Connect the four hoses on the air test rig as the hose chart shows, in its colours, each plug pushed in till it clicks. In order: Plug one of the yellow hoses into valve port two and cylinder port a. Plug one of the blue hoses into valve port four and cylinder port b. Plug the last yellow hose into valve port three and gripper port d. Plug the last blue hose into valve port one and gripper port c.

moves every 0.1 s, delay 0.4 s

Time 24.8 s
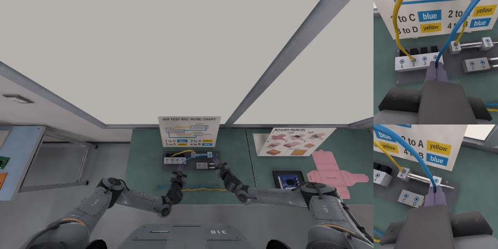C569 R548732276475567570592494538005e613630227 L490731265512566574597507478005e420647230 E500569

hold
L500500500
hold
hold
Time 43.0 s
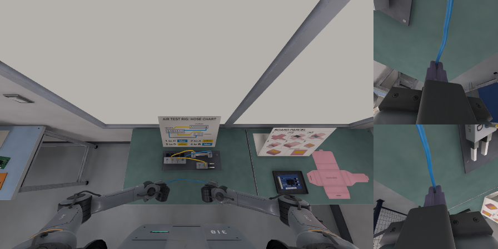C569 R546738230528595515537475589004e607636219 L447737231475596513535521409005e387633223 E500569

R474496518516516518500 L508494533514487481500
R474500521516516518500e469514512 L508499533515487481500
R476502524516516519500e479521483 L509503534515487481500e504510490
R481505524516516519500e486523467 L511506533515487481500e507515485
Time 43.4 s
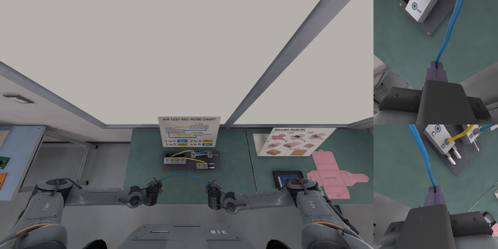C569 R539730235509595531563470572004e606631237 L450728239497596527557524422005e379622237 E500569

R485507528517516518500e489520461 L511508533515486481500
R491510531517517518500e487517464 L511509533515486481500
R496511529515516517500 L511511529514488482500
R498512525513514515500 L510512525512489484500
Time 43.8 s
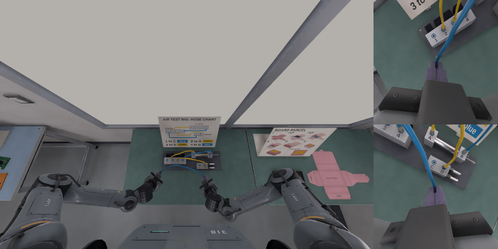C569 R528730245494585552585477547004e596638234 L454728254516586548578519440005e380624234 E500569

R498512520510510511500 L508513520508492489500
R498513514505505505500 L506514515504496495500
R499511509 L504511510501498498500
R500505505
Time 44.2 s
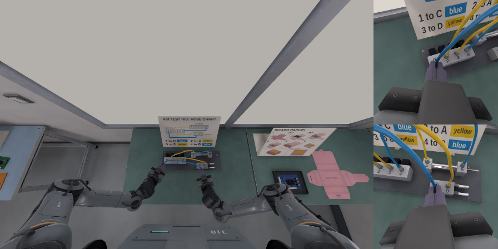C569 R524734258489567573598494520004e588645223 L459732268527567569591505459005e389633230 E500569

L500502500
hold
hold
hold
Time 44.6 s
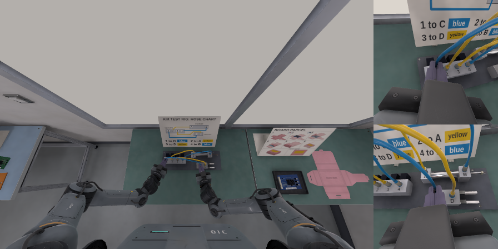C569 R523739264490561579599499513004e584647221 L461737274528561575594500465005e395637229 E500569

R501504500 L500503500
R501507500 L500506500
R500507499 L500506499
R500507499 L500506499
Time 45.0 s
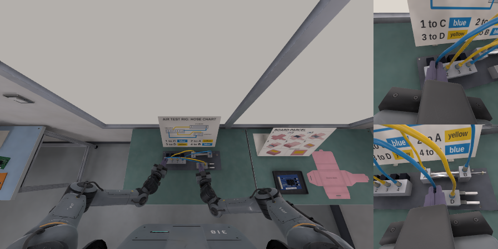C569 R523739264490561578599499513004e584646221 L461737274528561574594500465005e395637229 E500569

R501507499 L499508499
R501509499 L499509499
R501511497 L499511496
R500512495499500500500 L499512495
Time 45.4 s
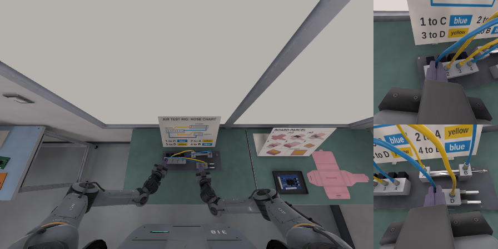C569 R523742264490561578599499513004e582647220 L461740274528561574594500465005e396638228 E500569

R502514493 L498513493
R501512494e494502500 L498512494
R501508496 L499508496
R501504499 L499504498e498499507
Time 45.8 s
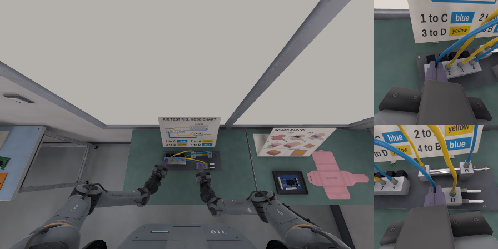C569 R523746263490560579599500513004e580648218 L460743273528559575594500465005e399640226 E500569

R500500501 L500500501
R500497503 L501497503
R500498503 L501497503
hold
